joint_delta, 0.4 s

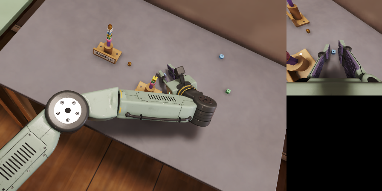R joints 29 95 103 59 -48 -96 64, 771 -500 46, 79 24 -57, 40 -90 16, 24. Torso joints 589. Camera 310 -287 818, 42 -15 -89, 2 -98 17

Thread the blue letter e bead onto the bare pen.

R506485506492510506495500
